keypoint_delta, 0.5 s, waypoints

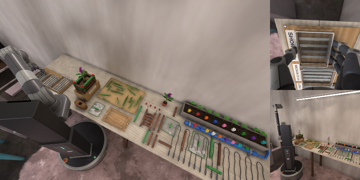R -1033 1097 940, 0 100 0, 45 0 89, 106, tips 0 -69 176, 30 60 178, 0 60 178, -30 61 178. Base. Camera 1139, 5 81 58, 100 -6 0

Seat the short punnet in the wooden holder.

R500501500490500482508501519t500493500i500513500m500513500r500512500 B500500500
